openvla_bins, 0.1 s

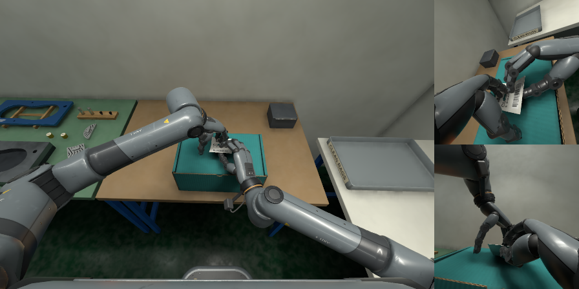R 19 36 624, -57 -17 81, 20 -98 -7, 14, tips 24 48 120, 26 77 123, 6 81 125, -16 81 121. L -17 7 657, -10 71 70, -79 37 -49, 77, tips 17 0 123, 28 -93 125, 6 -95 124, -17 -93 121. Base. Head 0 52. Camera 690, 0 -62 -79

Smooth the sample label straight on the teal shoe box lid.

128 130 126 128 128 128 36 129 128 128 128 128 128 128 128 128 128 128 128 128 128 128 128 128 128 216 128 128 128 128 128 128 128 128 128 128 128 128 128 128 128 128 128
